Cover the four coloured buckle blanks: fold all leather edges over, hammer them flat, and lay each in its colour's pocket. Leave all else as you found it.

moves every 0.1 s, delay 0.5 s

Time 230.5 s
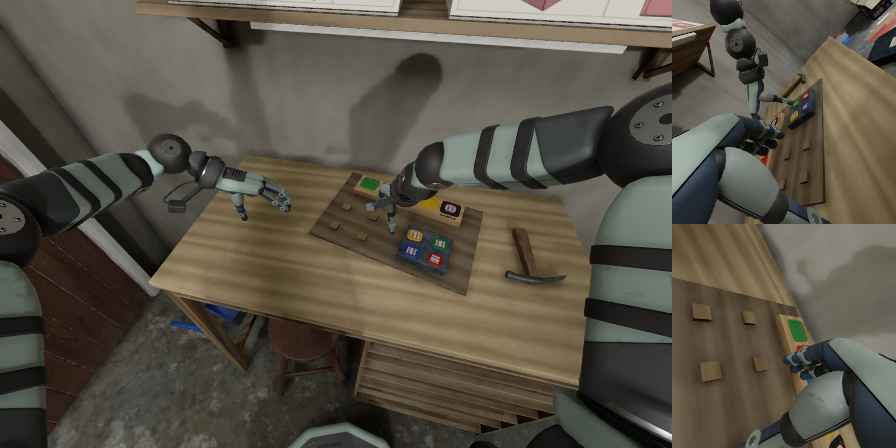C548 R531621366500600498487502599081t513489603i518588605m503589606r489590602e568530297 L462607352528596501404528497081t512510603i518410604m503410605r489410602e416550288 E492548

R549487487492487503500t500512501i500492500m500490500r500490500
R553490487494484504500t500511500i500494499m500489500r500489500
R555492486495482504500t500503500m500489500r500489500
R556496485497481504500t500503500i500496499m500496500r500495500
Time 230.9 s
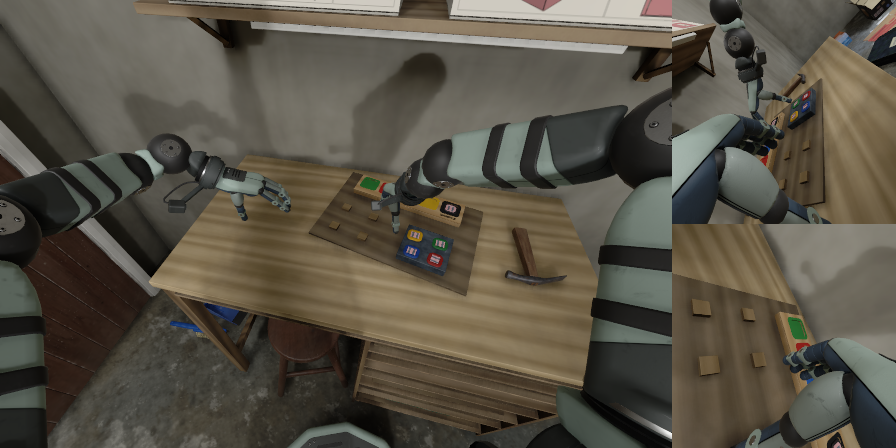C548 R540618364500600492481508598077t513495604i517583606m503587606r489587602e575529294 L463608352528596501404528497081t512510603i518410604m503410605r489410602e416550288 E492548

R557498485499480504500t500502500i500498500m500496500r500496500
R556502485501479504500i500497500m500497500
R556505485503477503500i501500500m500498500
R555509484504477502500t500506500i500497500m500498500
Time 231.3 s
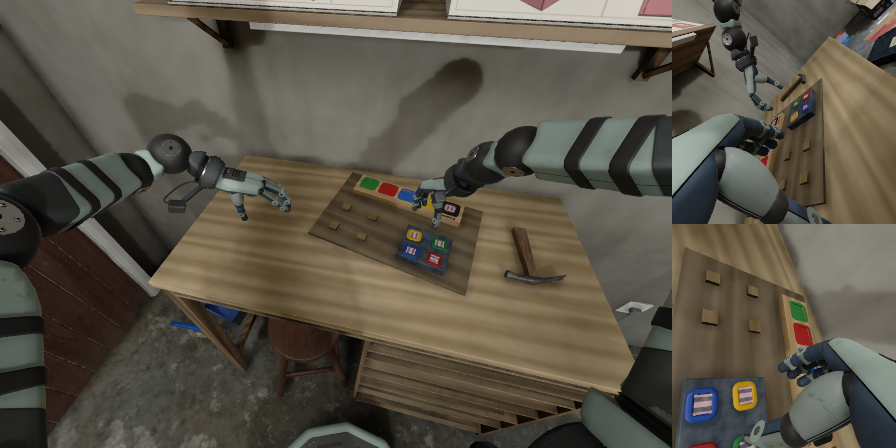C548 R562614358497599483458514590057t513505605i517575606m503574606r489574602e591531285 L462607353528596501404528497081t512510603i518410604m503410605r489410602e416550288 E492548

R554511484505477502500t500501500i500499500
R553515484506476502500t500501500
R552517485507476501500t500498500
R548519486507478501500
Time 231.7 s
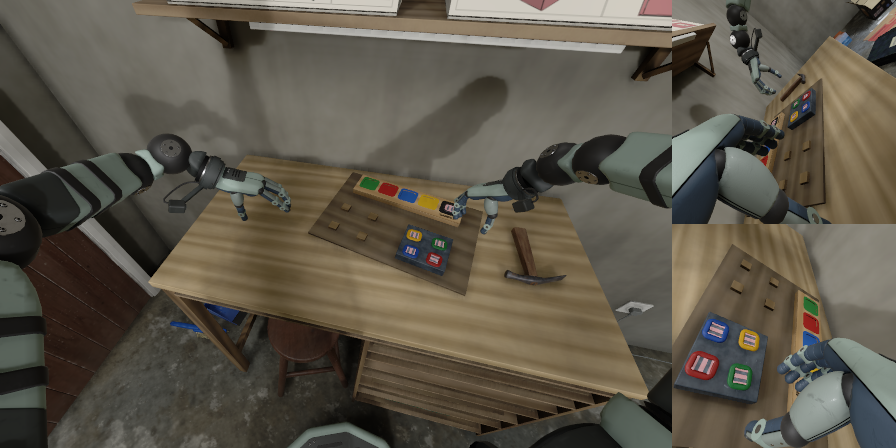C548 R586616352497599485431509572052t513507605i518573606m503572606r489572602e603536278 L462607353528596501404528497081t512510603i518410604m503410605r489410602e415550288 E492548

R542519487506480500500
R535518489505483500500
R528516491504486500500
R516510494502492500500
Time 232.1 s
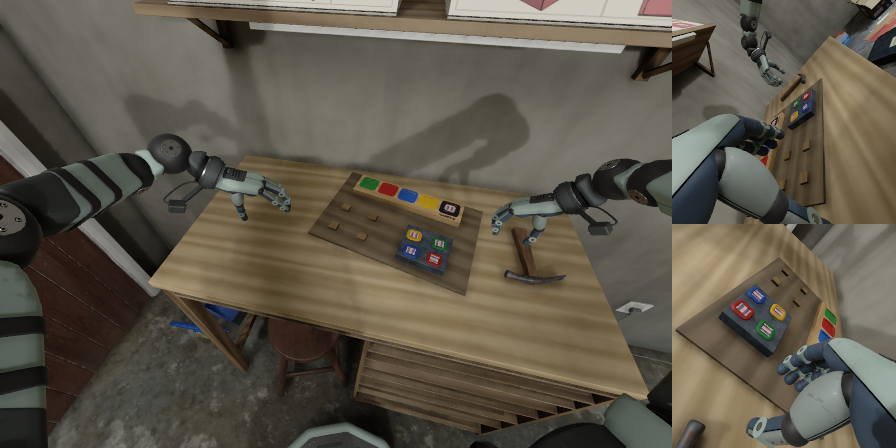C548 R606622347499600492413503549049t513509605i517571606m503571606r489572602e608545278 L462607353528596501404528497081t512510603i518410604m503410605r489410602e415550288 E492548

R505503497
hold
hold
hold
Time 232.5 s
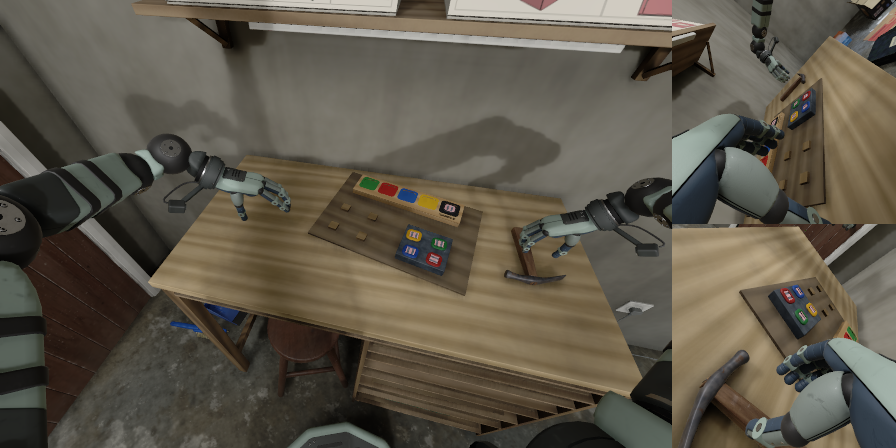C548 R623631342500600500403500523050t513508605i517571606m503571606r489572602e611557281 L462608353528596501404528497081t512510603i518410604m503410605r489410602e415550288 E492548

hold
R498498498
R497498498
hold
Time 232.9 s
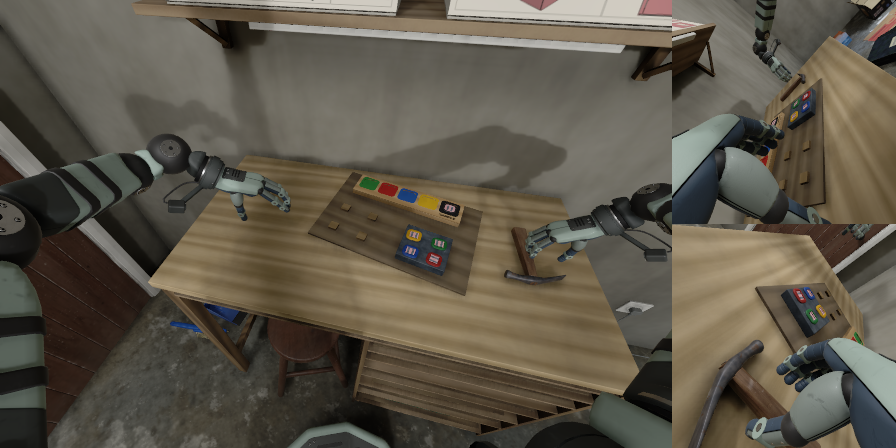C548 R624631342500600500403500522050t513508605i517571606m503571606r489572602e612559282 L462607353528596501404528497081t512510603i518410604m503410605r489410602e415550288 E492548

hold
hold
hold
hold
hold
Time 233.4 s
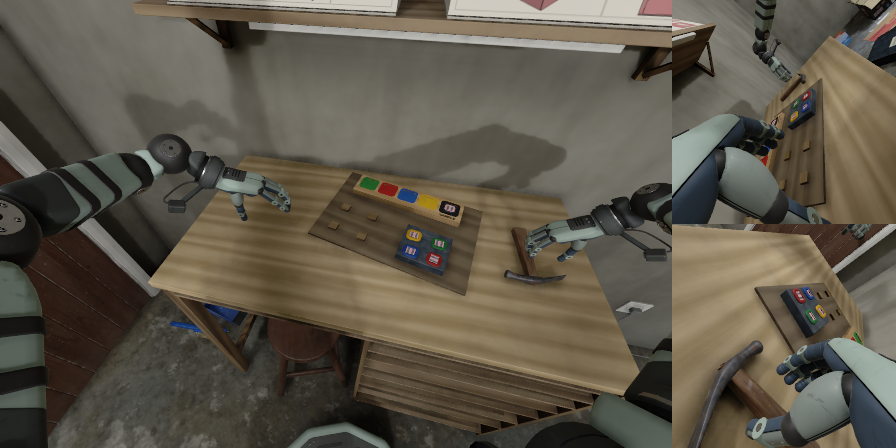C548 R623631342500600500403500522050t513508605i517571606m503571606r489572602e611559281 L462607353528596501404528497081t512510603i518410604m503410605r489410602e415550288 E492548

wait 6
R495508499
R491518499
R491523499
R494522499
R497517499
R498512498
R499506498
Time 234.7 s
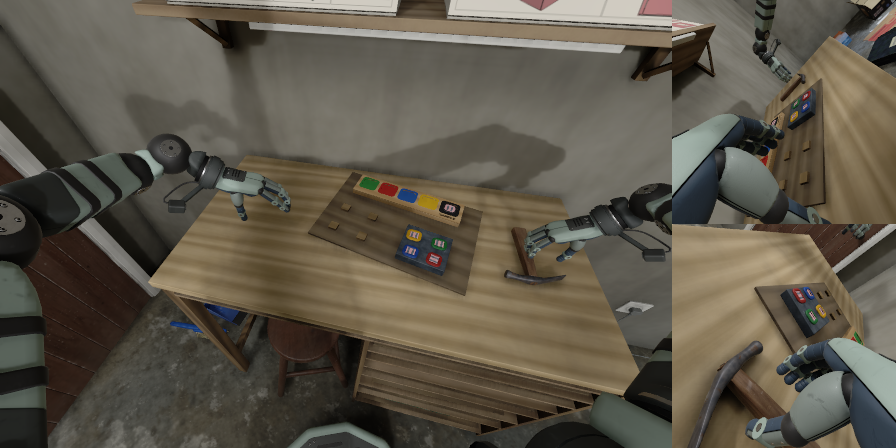C548 R622634342500600500403500522050t513508605i517571606m503571606r489572602e611560282 L462607353528596501404528497081t512510603i518410604m503410605r489410602e415550288 E492548

R499501498
hold
Rm500498500r500498500
Rt500503500i500496500m500495500r500495500
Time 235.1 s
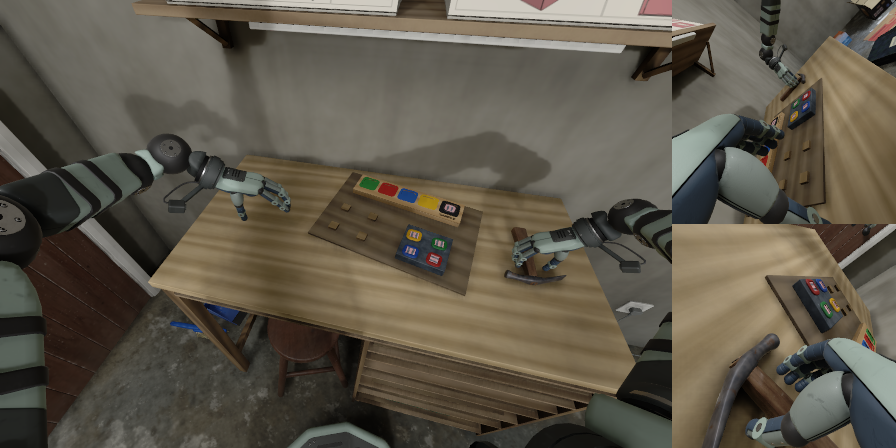C548 R620643343500600500403500523050t513508605i517571606m503571606r489572602e611565283 L462608353528596501404528497081t512510603i518410604m503410605r489410602e415550288 E492548

Rm500495500r500495500
Rm500494500r500495500
Rt500503500i500495500m500494500r500495500
Rt500504500i500495500m500494500r500495500
Ri500495500m500494500r500495500
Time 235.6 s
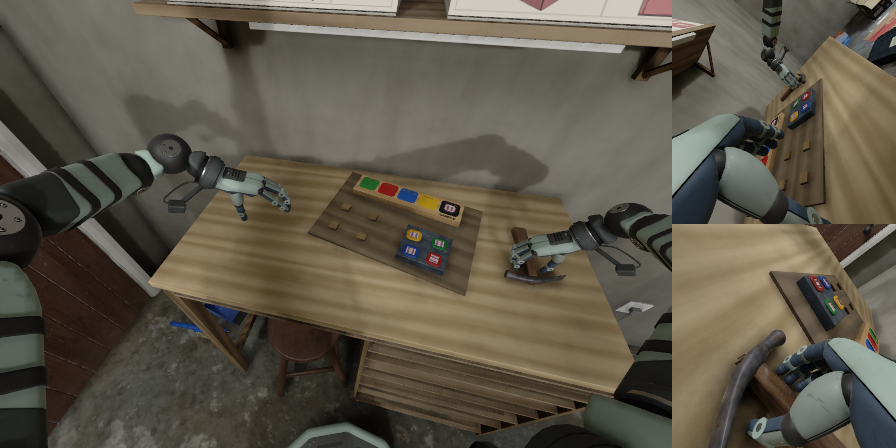C548 R620644342500600500403500523050t513508605i517571606m503570606r489571602e611565284 L462607353528596501404528497081t512510603i518410604m503410605r489410602e415550288 E492548

Rt500505500i500494500m500494500r500495500
Rt500505500i500494500m500494500r500495500
Rt500505500i500493500m500499500r500495500
Rt500506499i500493499m500500499r500495500
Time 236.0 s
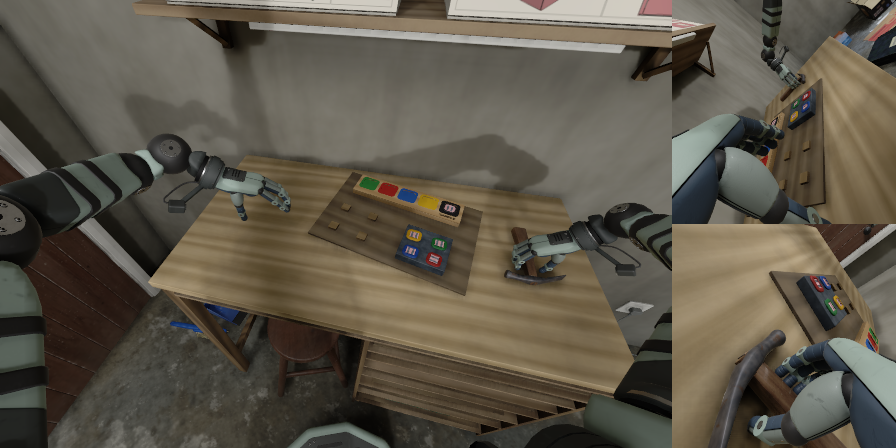C548 R620644342500600500403500523038t513512605i517565606m503562606r489563602e611565283 L462607353528596501404528497081t512510603i518410604m503410605r489410602e415550288 E492548

Rt500506499i500493499r500495500
Rt500506500i500494500r500495500
Rt499502500i501500500r500495500
Rt501513497i500493498m500496499r500498499
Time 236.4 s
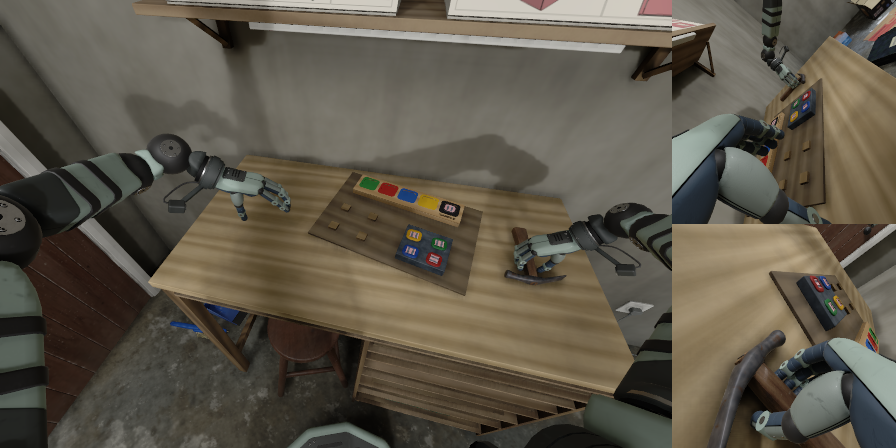C548 R620644343500600500403500522028t513517605i517559606m503556606r489558602e611565284 L462608353528596501404528497081t512510603i518410604m503410605r489410602e415550288 E492548

Rt502527489i499485494m500492497r501496498
Rt504537481i499479490m500489496r501494498
Rt504535482r501494498
Rt504535483i500477490m501490497
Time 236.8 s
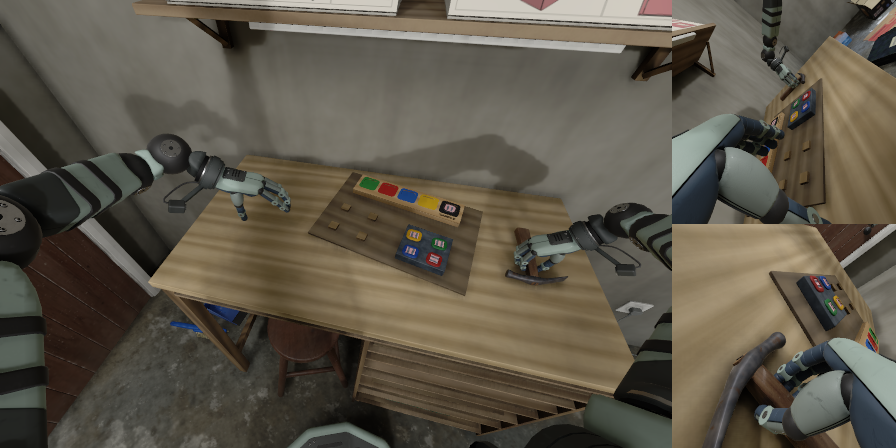C548 R620644343500600500403500522021t513521605i518553606m503557605r489553603e611565284 L462607353528596501404528497081t512510603i518410604m503410605r489410602e415550288 E492548

Ri503475490
Rt502534483i502475489
Rt501534482
hold
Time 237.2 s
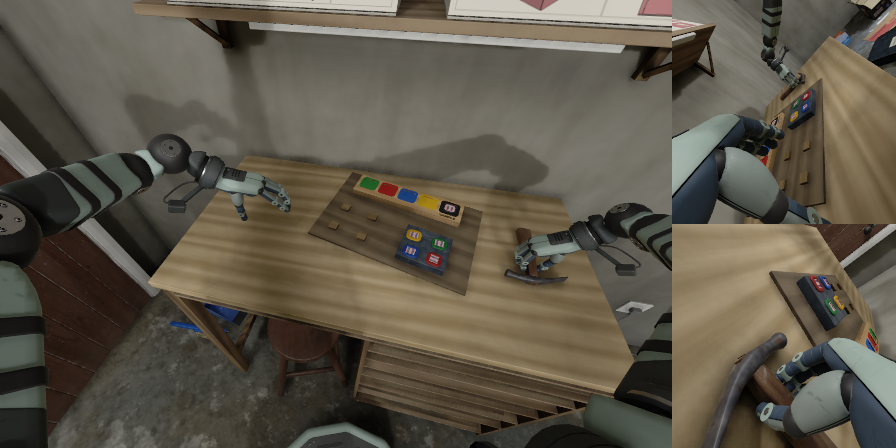C548 R620644342500600500403500522016t514525604i515553605m503553604r490552602e611565283 L462607353528596501404528497081t512510603i518410604m503410605r489410602e415550288 E492548

hold
hold
R499494498
R499488499t500534482
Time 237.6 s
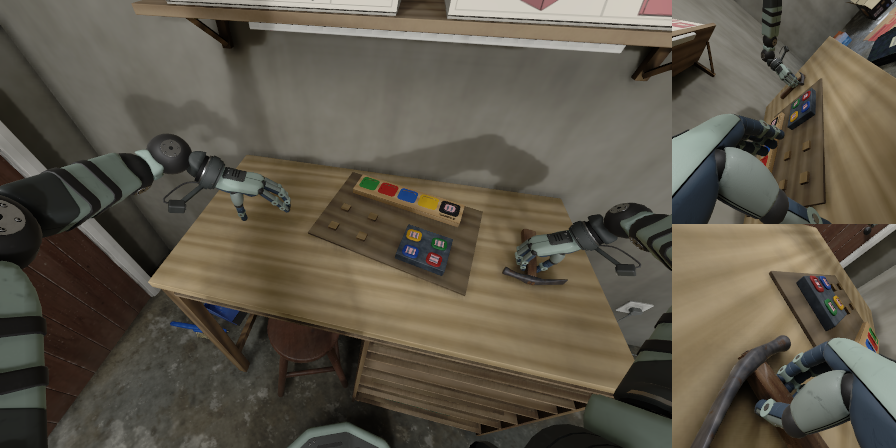C548 R620644342500600500403500522016t516525604i516553605m504552604r490551602e611565284 L462608353528596501404528497081t512510603i518410604m503410605r489410602e415550288 E492548

R498482499
R498477498
R499471498
R499467498
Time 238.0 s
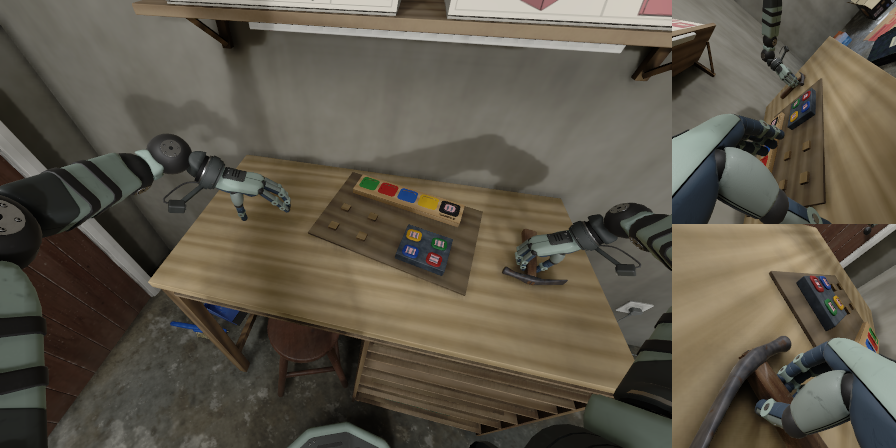C548 R620643342500600500403500523015t516525604i516554606m504553605r490551602e611565283 L462608353528596501404528497081t512510603i518410604m503410605r489410602e415550288 E492548

R499466498
R499469498t499534482m500491496r500497499
R499480499
hold
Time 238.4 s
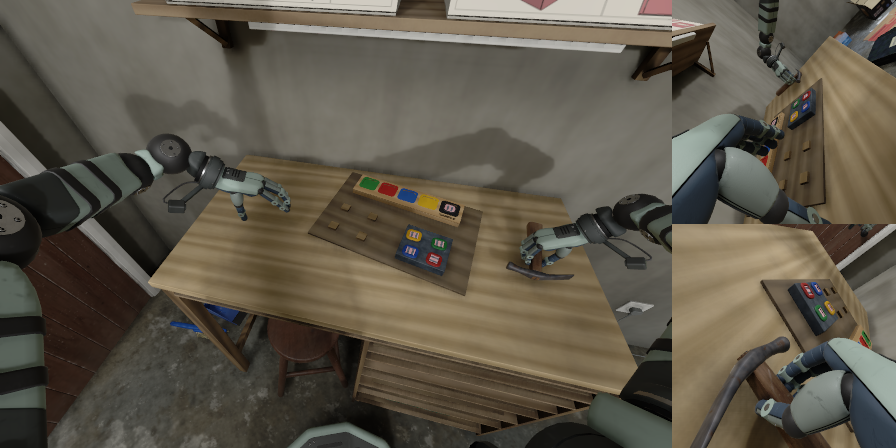C548 R620633342500600500403500523016t515525604i516554606m504553605r490551602e611559282 L462607352528596501404528497081t512510603i518410604m503410605r489410602e415550288 E492548

hold
hold
hold
hold
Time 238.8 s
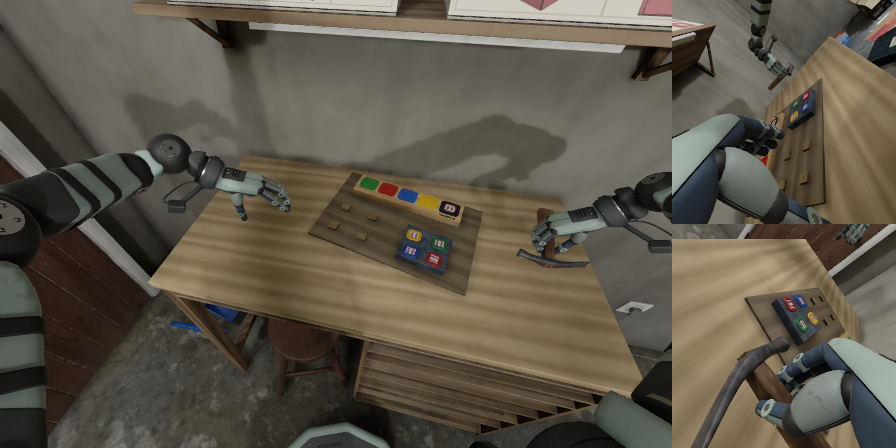C548 R620623343500600500403500523016t514525604i516553605m504553605r490551602e611553280 L462607353528596501404528497081t512510603i518410604m503410605r489410602e415550288 E492548

B500500495
B500500484
R499498498 B500499470
Rt499534483 B500499457
B500498446
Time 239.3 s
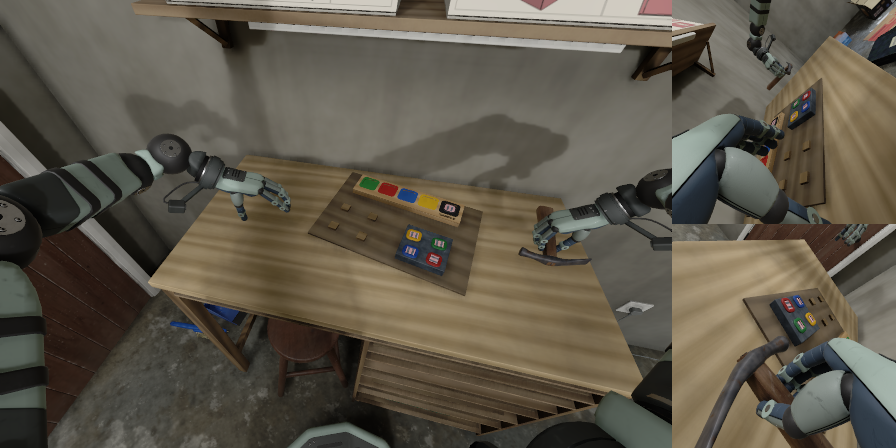C548 R620624343500600500403500523016t514525604i516553605m504553605r490552602e610553280 L462608352528596501404528497081t512510603i518410604m503410605r489410602e415550288 E492548

B500498437
B500498430
B499498425
B499498423
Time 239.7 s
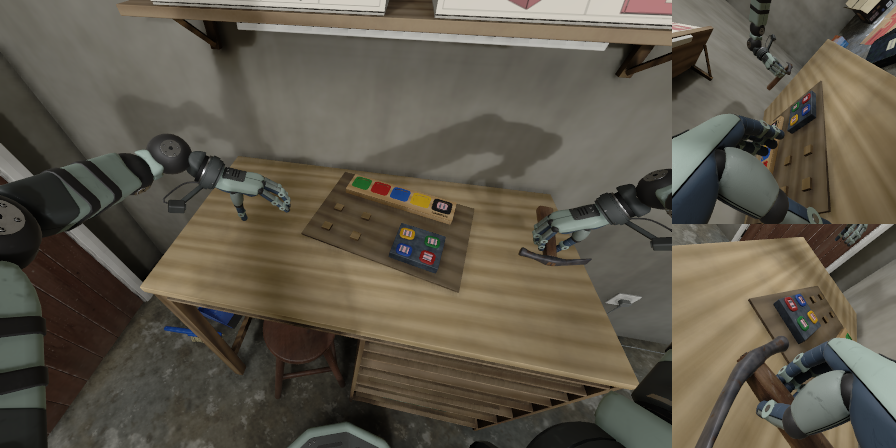C548 R621624342500600500403500522016t514525604i516553605m504553605r490552602e612553278 L462608352528596501404528497081t512510603i518410604m503410605r489410602e417550290 E492548

B500498424
B500498428
B500498433
B500498441
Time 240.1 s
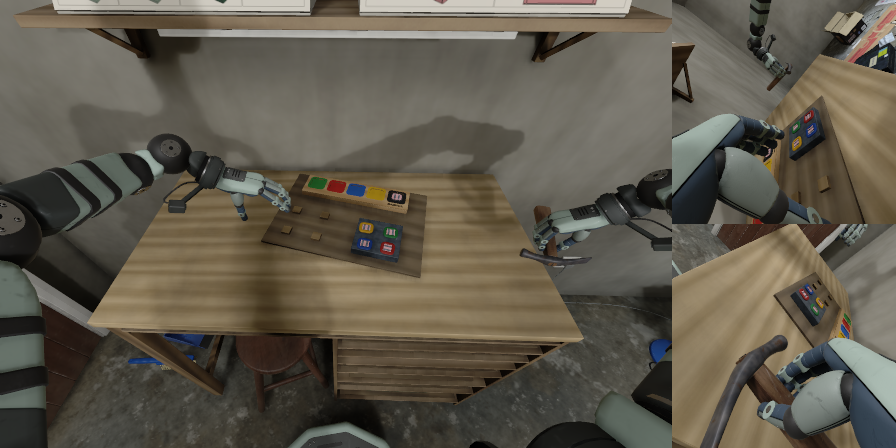C548 R620624342500600500403500523016t512525604i516553605m504553605r489553602e612553276 L462607352528596501404528497081t512510603i518410604m503410605r489410602e418550290 E492548

B500499450
B500499463
B500499475
hold
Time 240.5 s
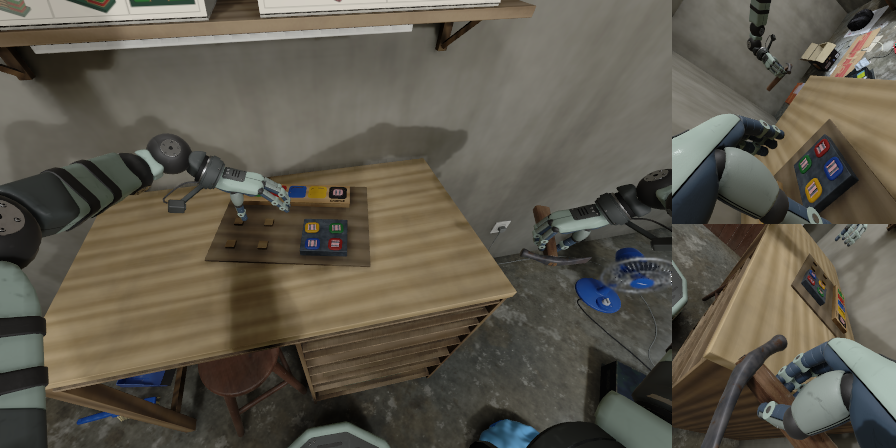C548 R620624342499600500403499523016t512525604i516553605m504553605r489553602e612553277 L462608352528596501404528497081t512510603i518410604m503410605r489410602e417550290 E492548

hold
hold
hold
hold
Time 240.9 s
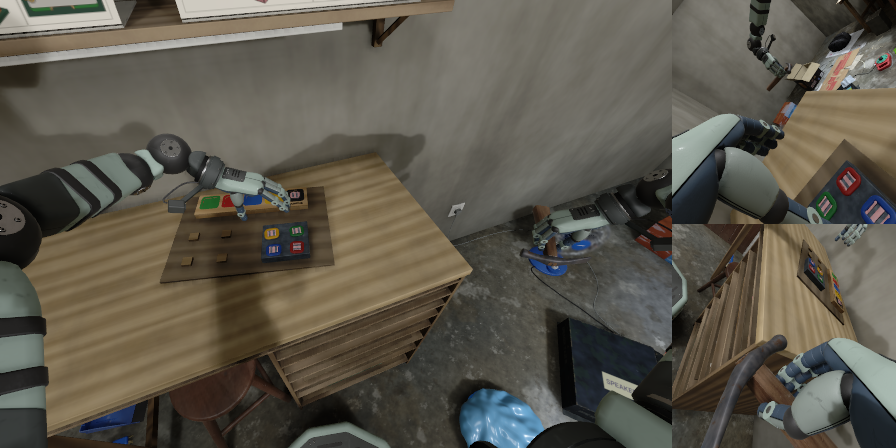C548 R620624343499600500403499523016t512525604i516553605m504553605r489553602e611553279 L462607353528596501404528497081t512510603i518410604m503410605r489410602e415550289 E492548

hold
hold
hold
hold
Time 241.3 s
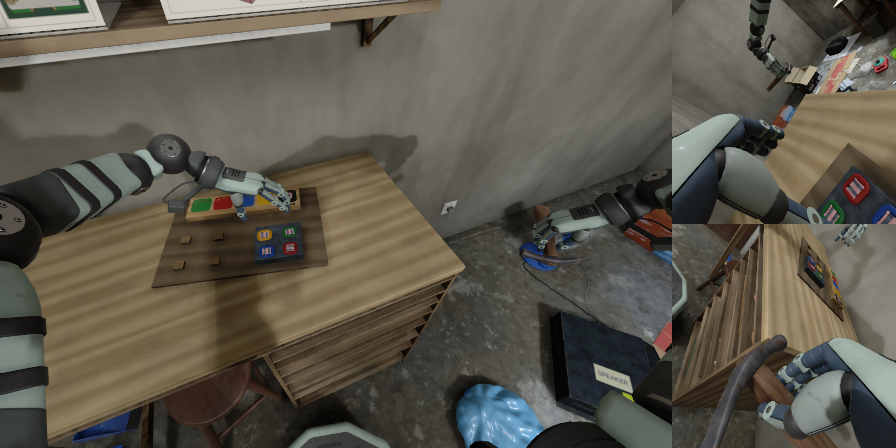C548 R620624343500600500403500522016t512525604i516553605m504553605r489553602e611553280 L462608352528596501404528497081t512510603i518410604m503410605r489410602e415550288 E492548

hold
R496497498499501500500 Lt500498501i500502501
R484494499496506501500 L500497496500500501500t500491501i500508501m500504500r500504500
R471491501492512501500 L500495493500499501500t500488501i500511501m500507500r500507500
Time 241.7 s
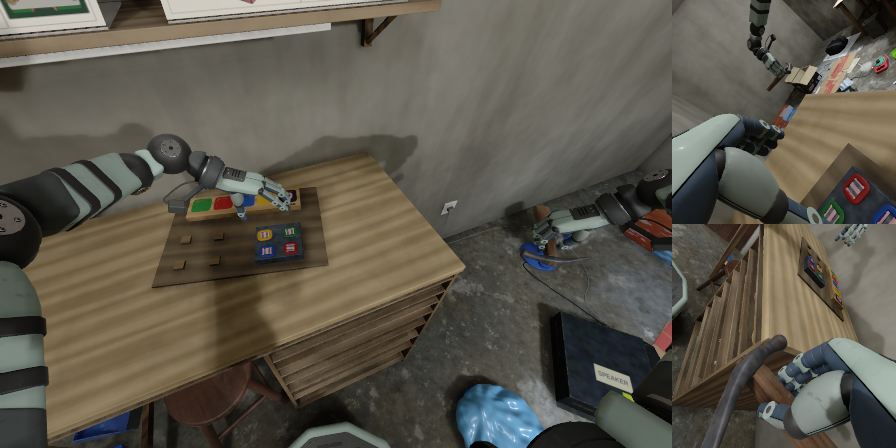C548 R620624343500600500403500523016t512525604i516553605m504553605r489553602e610553280 L462607352528596501404528497081t512510603i518410604m503410605r489410602e415550288 E492548

R461489502490515502500 L501493491500499502500t500486501i500512501m500510500r500510500
R457489501488517503500 L501493491500499502500t500488500i500511500m500511500r500510500
R454488502487519504500 L502493491500499502500t500488500i500511500m500511500r500511500
R450488503485521504500 L502493490499499502500t500495500i500510500m500511500r500511500
R447488503484522504500 L502492490499499503500t500495500i500504500m500511500r500511500
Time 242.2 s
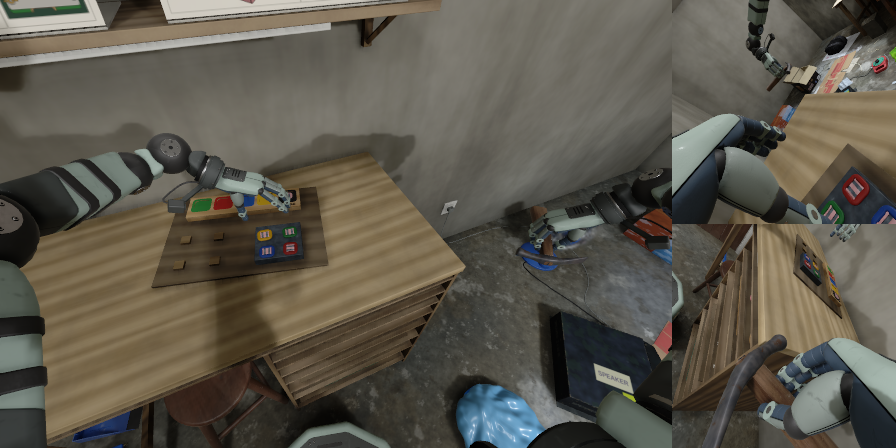C548 R614622343498600494405500531016t512524604i516553605m504553605r489553602e609549279 L462607351527596501404527496075t512503604i518418605m503414605r489414602e415548287 E492548

R445489503483522505500 L502492490500499503500t500497500i500503500m500505500r500504500
R444489503483522506500t502534483 L502492489500499503500t501500500m501500500r500504500
R445490502482523506500 L502491488500499503500t500495500i500505500m500500499
R445490502481523506500 L502490488499499503500t500500499i500501500m500502500
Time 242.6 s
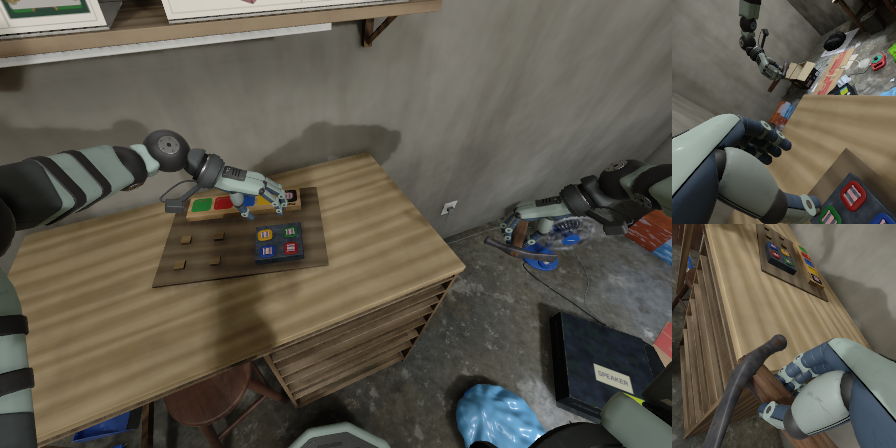C548 R592618344487596474419505559016t512524604i516553605m504553605r489553602e607543278 L463604348523597500403523494047t512490605i518433606m503429605r490429602e417542285 E492548

R444491502481522506500 L502490488499498503500t500497500i500502500m500502500
R445492503481521507500 L502491488499498503500t500501500i500498500m500502501
R446492503480521507500 L503491488500499503500m500501500
R446493502479521506500 L503491489500499503500
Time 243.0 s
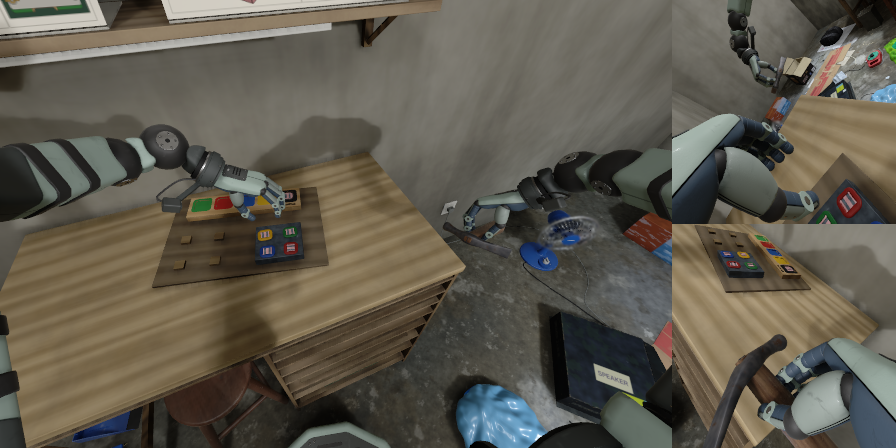C548 R569614346468585458441517579016t512525604i516553605m504553605r489553602e605541279 L464600344518598501402518493040t513487605i518436606m503432605r490434602e419534281 E492548

R446493501479521506500 L502491489500499503500
R446494501478521506500 L502491489499499503500
R446494501478520506500e486512520 L502491489499499503500
R446495501477519506500 L501492490500499503500
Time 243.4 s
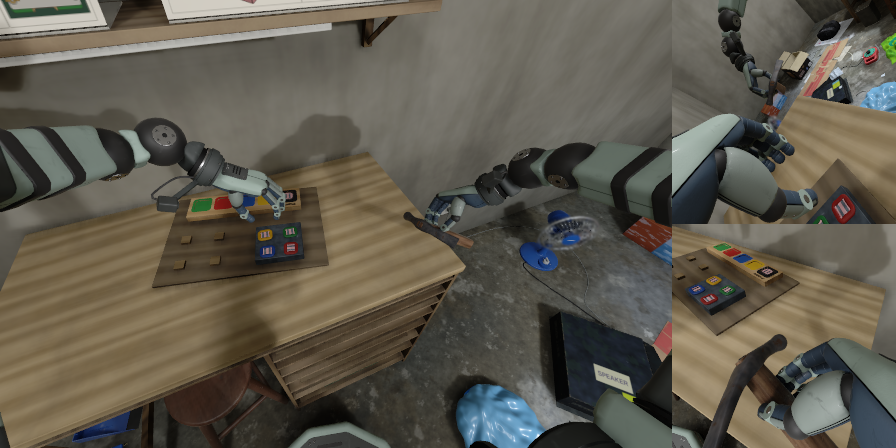C548 R548611347448569450461534586016t512525604i516553605m504553605r489553602e602543285 L466597340514599500402514490040t513486604i518435606m503434605r490434602e422528277 E492548

R447495501477519505500 L501493490500499503500
R447495501477518505500 L502493490500499502500
R448495500476518505500t503534483m500490495 L502493491499499502500
R449496500476517504500 L502493492499499502500
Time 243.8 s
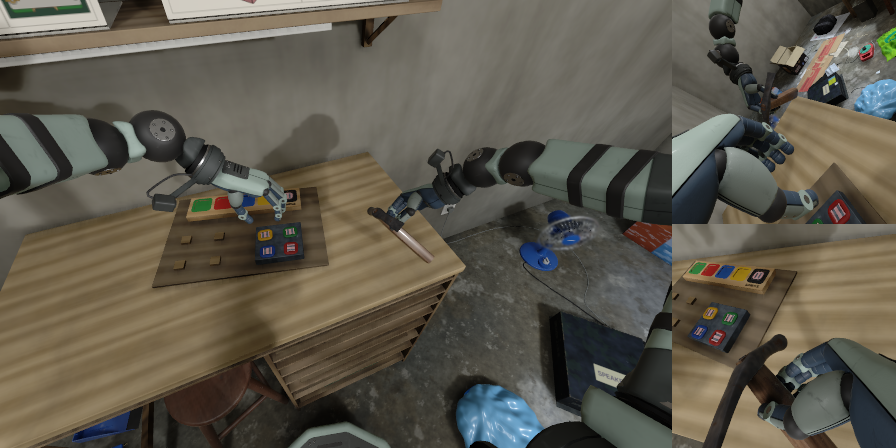C548 R521608348426544450484561578016t512525604i516553605m504553605r489553602e597546292 L467593336509600499401509488040t513487604i518435606m503434605r490434602e425522273 E492548

R451496500476516503500 L502493492500499502500
R453496500477515503500 L502493492500499502500
R457496499479513502500 L502494492500499502500
R462497499480512502500 L502495492500499502500
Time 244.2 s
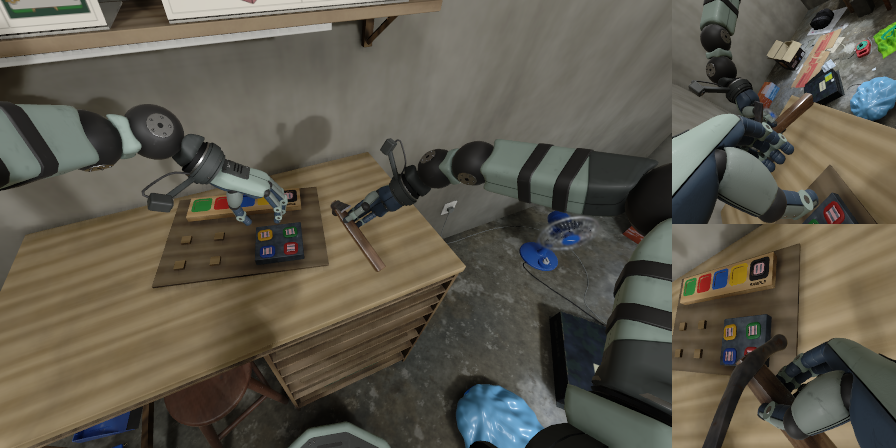C548 R501606350413524458495581558016t512525604i516553605m503553605r489553602e588550300 L467591333506600499401506487040t513487604i518435606m503434605r490434602e427518269 E492548

R465498499481511501500 L502495493
R469498499483509501500 L502495494500500501500
R472498499486508501500 L501495494500500501500
R484498499491505501500
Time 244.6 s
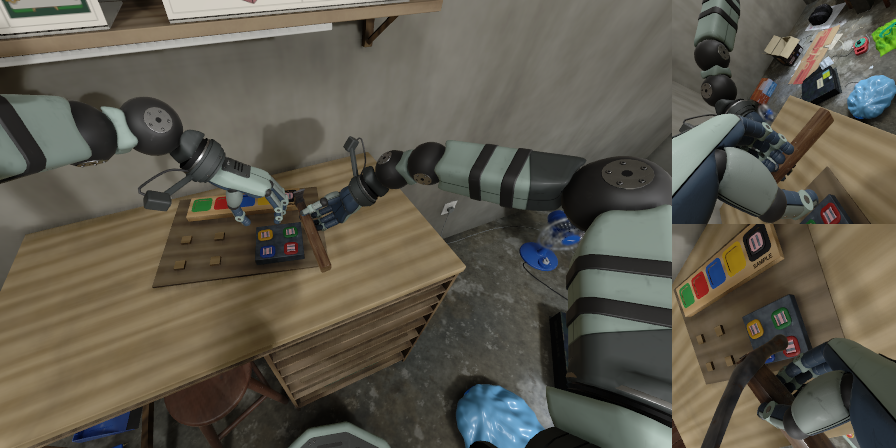C548 R481604351404508472500596528016t512525604i516553605m503553604r489553602e577555307 L468588330503600499401503485040t513487604i518435606m503434605r490434602e429515266 E492548

R494498499
R501498499500500500500
hold
hold
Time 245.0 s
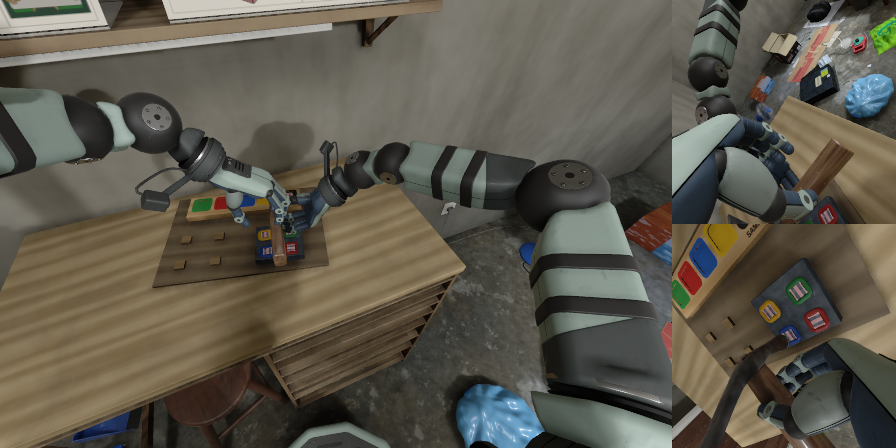C548 R467603351401501484500600503016t513525604i516553605m503553604r489553602e567559311 L469587328501600499401501485040t513487604i518435606m503434605r490434602e430513263 E492548

hold
R501499499
R502499499 L500500499
hold
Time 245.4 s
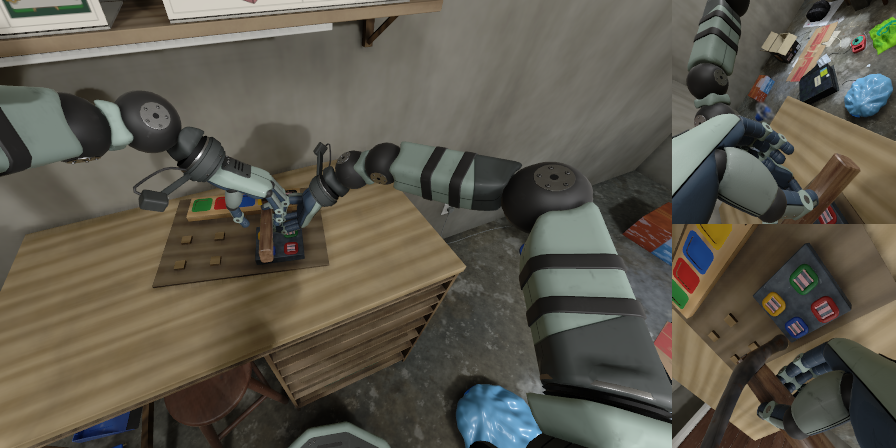C548 R466603351401500486500600499016t513525604i516553605m503553604r489553602e566559311 L469586327501600499401501485040t513487604i518435606m503434605r490434602e430513263 E492548

R501499498
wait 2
L501511500494497501500
L501524501489496501500
L501534500491497501500
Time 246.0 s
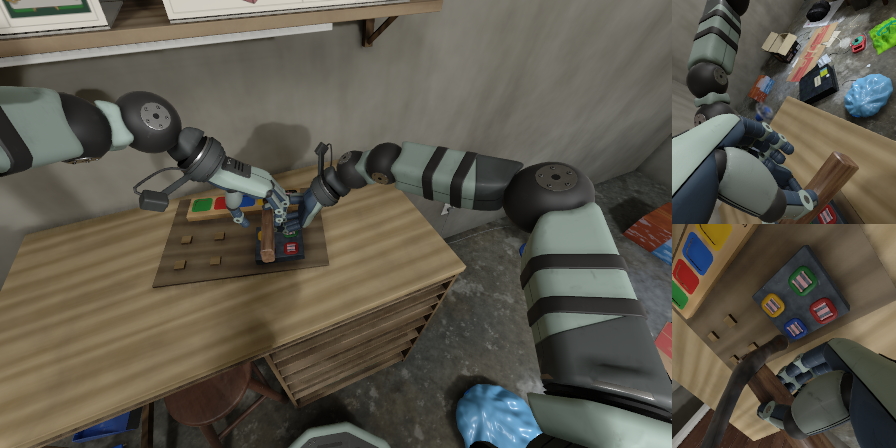C548 R466603351401500486500600500016t513525604i516553605m503553604r489553602e566559311 L469587327501600499401501485040t513487604i518435606m503434605r490434602e430513263 E492548

L500537497497498501500
L500537494502499501500
L500534494504500501500
L500530495505500501500
